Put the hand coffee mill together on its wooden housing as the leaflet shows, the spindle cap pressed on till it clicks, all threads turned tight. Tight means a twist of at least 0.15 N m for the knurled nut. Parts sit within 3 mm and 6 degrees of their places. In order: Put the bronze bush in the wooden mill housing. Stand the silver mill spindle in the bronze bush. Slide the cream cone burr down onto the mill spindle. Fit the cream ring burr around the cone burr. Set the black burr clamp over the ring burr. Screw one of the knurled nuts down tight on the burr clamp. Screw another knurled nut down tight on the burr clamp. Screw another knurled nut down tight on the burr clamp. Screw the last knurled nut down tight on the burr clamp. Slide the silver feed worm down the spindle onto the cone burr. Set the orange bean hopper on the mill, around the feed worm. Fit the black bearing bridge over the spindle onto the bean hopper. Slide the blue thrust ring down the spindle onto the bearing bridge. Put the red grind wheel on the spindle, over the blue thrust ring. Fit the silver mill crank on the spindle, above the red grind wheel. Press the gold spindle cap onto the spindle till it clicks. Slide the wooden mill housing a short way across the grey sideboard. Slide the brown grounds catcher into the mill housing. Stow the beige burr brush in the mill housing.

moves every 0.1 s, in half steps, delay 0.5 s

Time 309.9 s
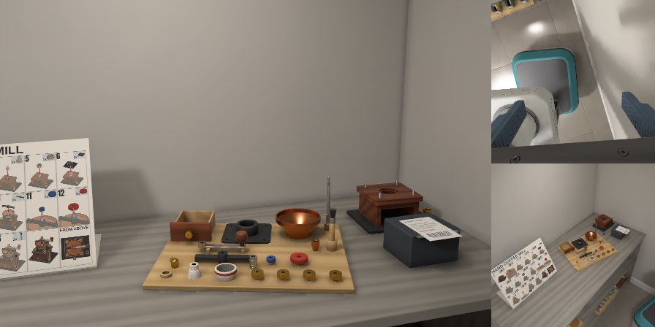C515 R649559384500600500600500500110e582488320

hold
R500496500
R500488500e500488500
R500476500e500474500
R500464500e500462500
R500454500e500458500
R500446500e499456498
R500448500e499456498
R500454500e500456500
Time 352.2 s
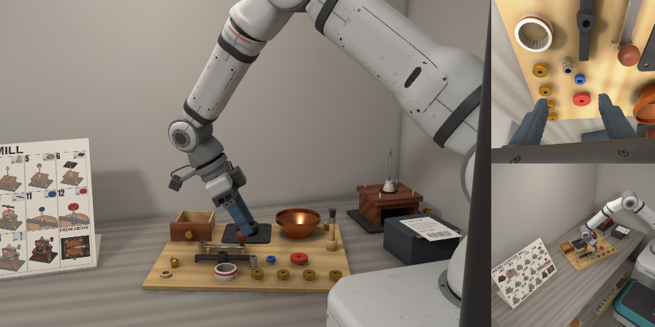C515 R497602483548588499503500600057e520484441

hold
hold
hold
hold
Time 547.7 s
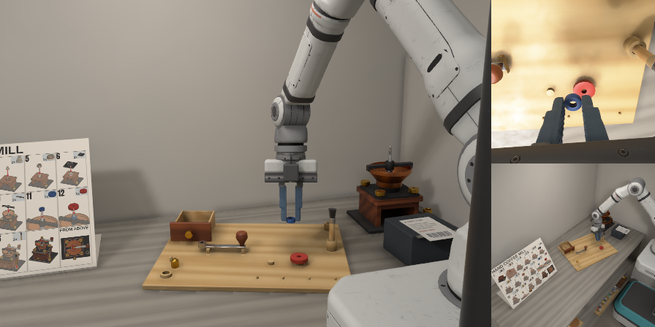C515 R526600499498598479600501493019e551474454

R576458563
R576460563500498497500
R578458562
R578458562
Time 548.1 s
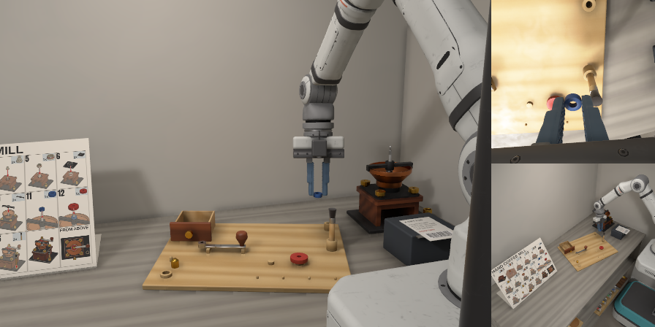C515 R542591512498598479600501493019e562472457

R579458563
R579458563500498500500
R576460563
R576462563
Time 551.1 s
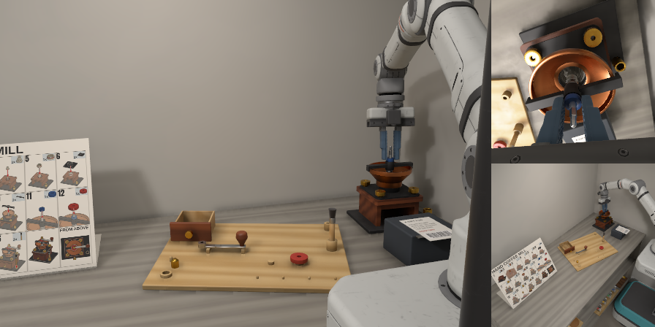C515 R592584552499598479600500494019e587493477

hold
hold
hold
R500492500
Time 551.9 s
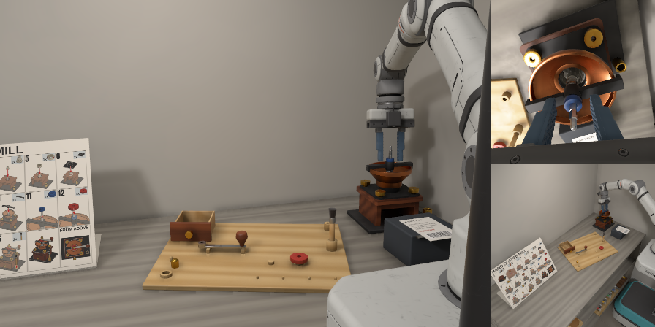C515 R592584552499598479600500494038e587493477

R475478429
R454486415500498500512
R437500412
R425516416
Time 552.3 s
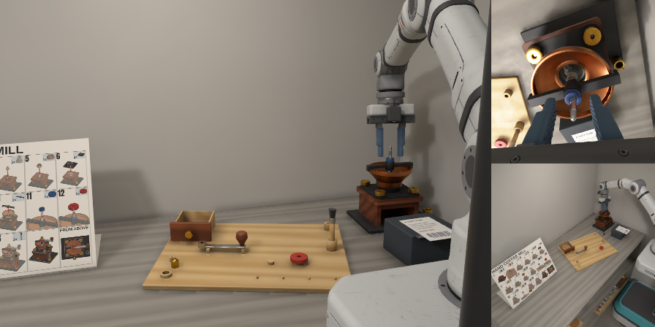C515 R592581551499598479600500494038e587491476

R420524422
R418528426498498501500
R416532430
R416536433
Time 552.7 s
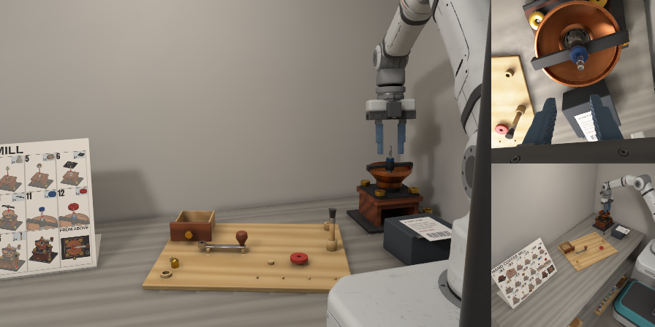C515 R587577538499598480600500495039e585478466

R414536434500498500500
R414536434
R414538434
R416542437
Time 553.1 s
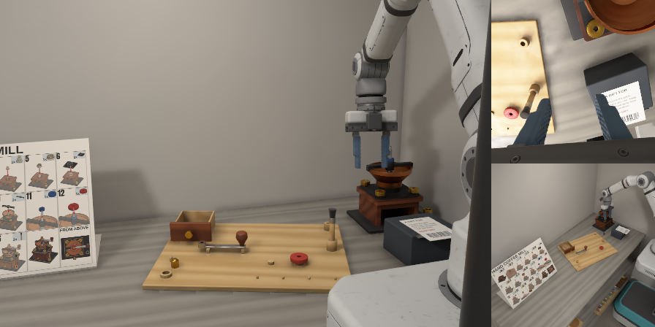C515 R568582519499598479600500496050e575469456

R419548438498498501500
R424558442
R433568450
R453566463501500502500
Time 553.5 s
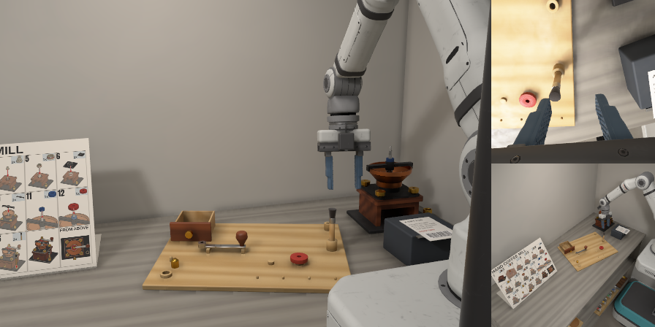C515 R552589507500598479600499497050e568467453

R474556482
R491536492
hold
R500502500
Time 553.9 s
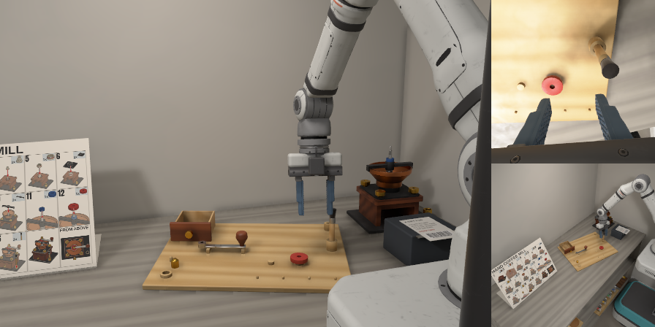C515 R535600494500598479600499498050e557470452

hold
R500500500
R499506498
R496516495
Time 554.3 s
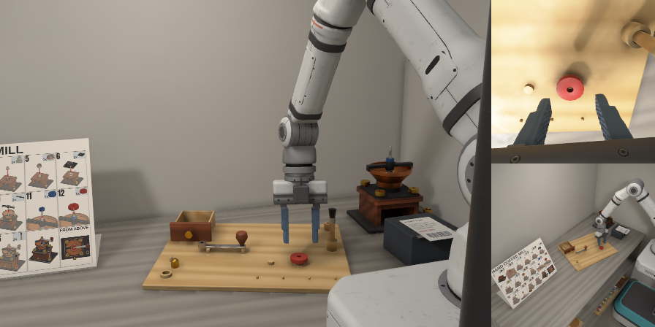C515 R528612489500598479600500498050e550476456

R496526495
R498530497
R499528498
R499522498
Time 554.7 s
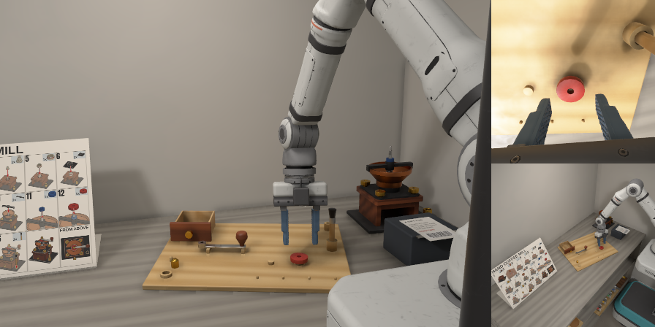C515 R528612489500598479600500498050e550476456

R500514500
R500506500
hold
R500500500500498500482
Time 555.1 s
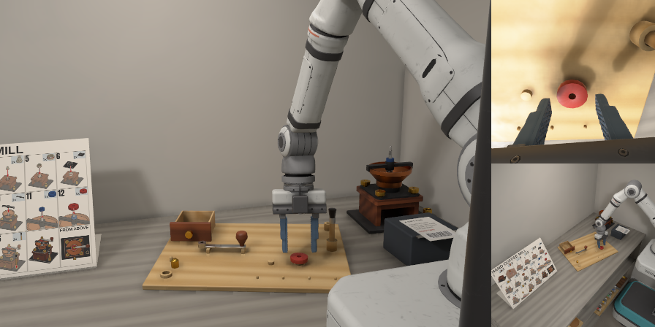C515 R528617488500598479600500498050e548479458

hold
R500500500500500500500
hold
hold
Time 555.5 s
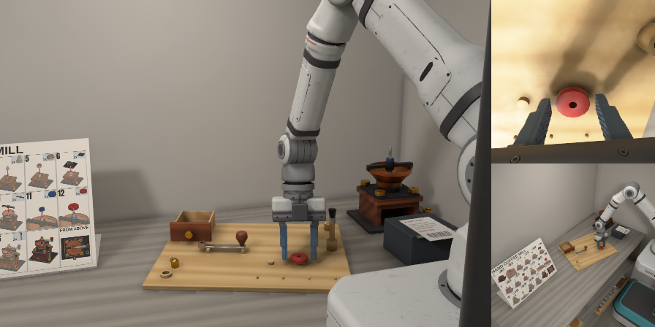C515 R528620488500598479600500498050e547481460

hold
hold
hold
R502478499
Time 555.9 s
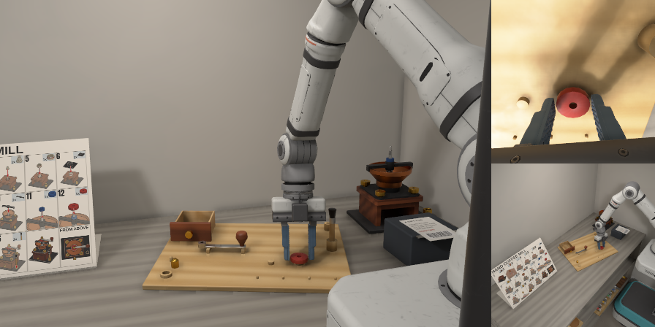C515 R528620488500598479600500499038e547481460

R504454502
R513426510
R524410522
R539408539
R551416549
R560428560499502498500
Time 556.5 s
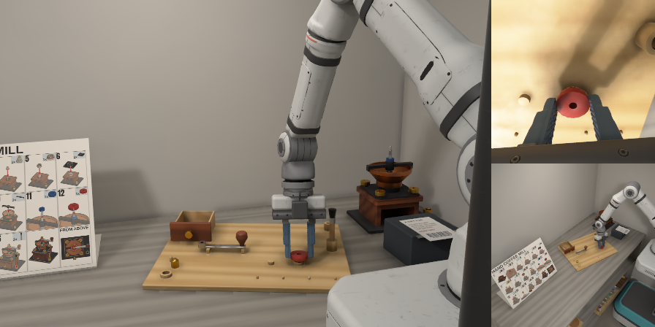C515 R528616488500598479600500499037e549478458

R566436566
R570444568500502500500
R572450571
R574456572
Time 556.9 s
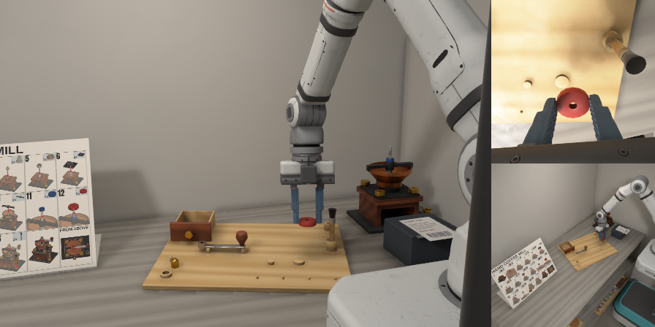C515 R534599494499598479600500498037e555470452

R575460574
R576462576500502497500
R576464576
R576464576500502500500
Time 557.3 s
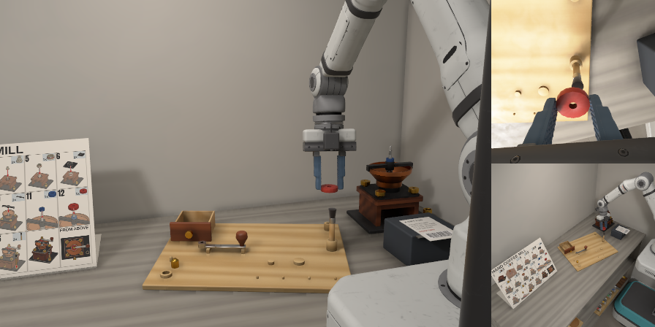C515 R550585510499598479600501497037e567467453

R575464574
R576466576
R575468574502502499500
R572480571
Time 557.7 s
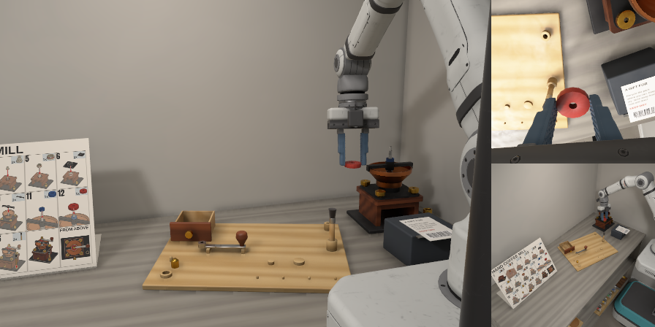C515 R564577524499598479600500496037e573470457

R566496563
R545516544
R522528523
R505520506
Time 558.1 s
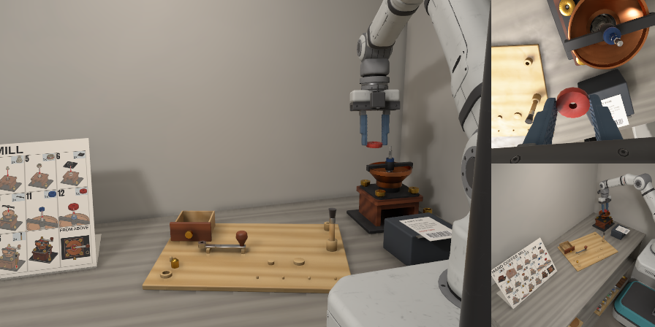C515 R580570540498598479600501495037e581477465

hold
hold
hold
R500508500
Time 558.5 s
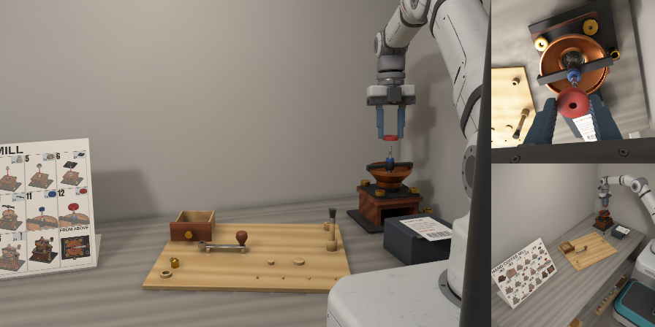C515 R592570551498598479600500495037e587487473

R502516499
R502522499
R500522500
R500524500
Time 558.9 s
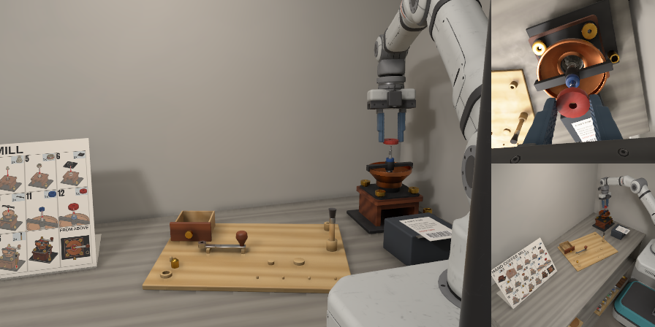C515 R592572552499598479600500495037e587489474

R500522500
R500520500
R500518500
R500516500
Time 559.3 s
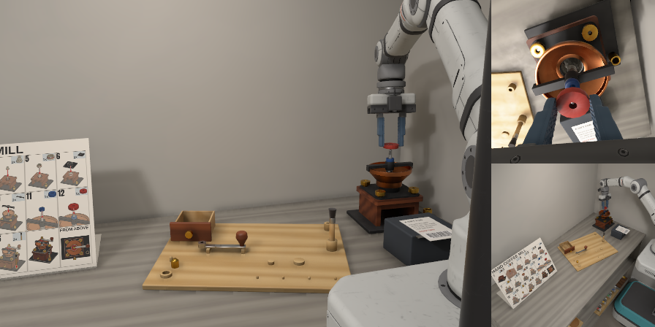C515 R592576552499598479600500495037e587490475

R500512500
hold
hold
R500504500500500500510
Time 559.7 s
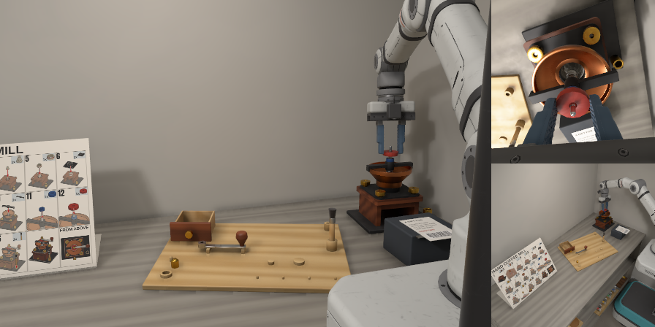C515 R592580552499598479600500495037e587491476

R500504500500500500509
hold
hold
R500490497
R500478497
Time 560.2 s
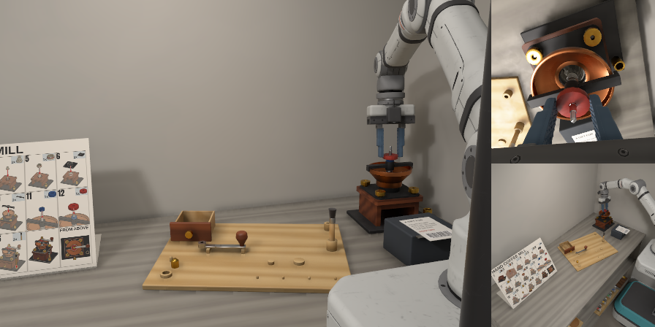C515 R592582552499598479600500495037e587492477

R500472493
R500472480500498500500
R486474461500492500500
R462476441502486499500
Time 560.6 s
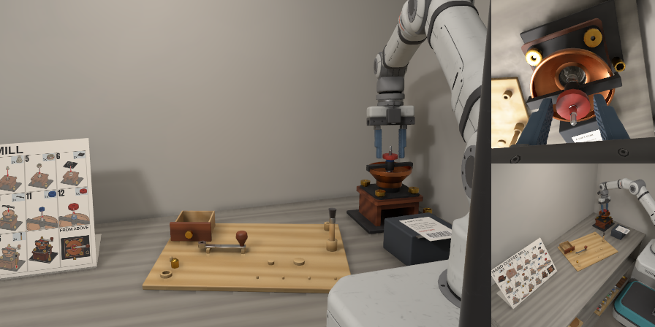C515 R592583552499598479600500495046e587492476

R434484434504478499485
R413496440506472501500
R404510451506470501500
R399520461503468500500
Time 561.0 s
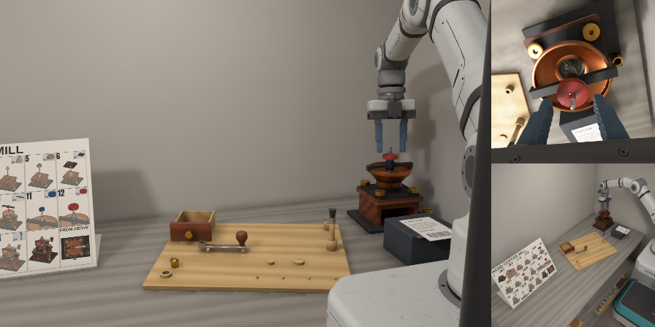C515 R592578550499598479600500495046e587489474

R395524466503468500500
R395526469504470502500
R394526471505470504500
R395528473505468504500
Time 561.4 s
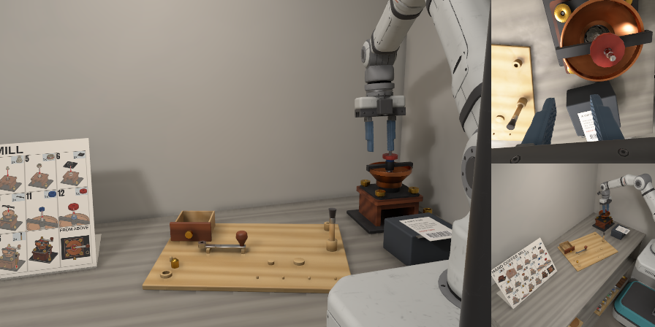C515 R580575537502598482599500510034e580476464

R395530473505468504500
R393530473505470504500
R393528473505470504500
R394528471504470505500
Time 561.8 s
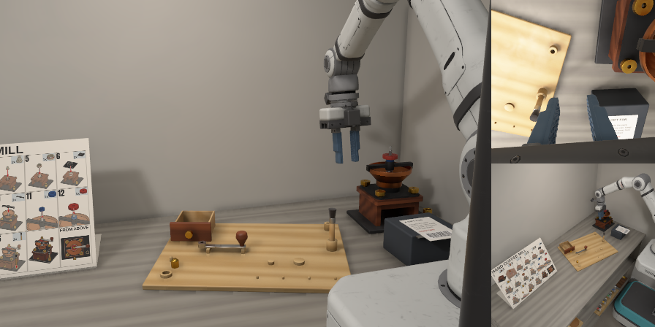C515 R555580529505599487594500535031e566473459

R394528471502470503500
R395530473504468505500
R393530473504468505500
R394528471504470505500
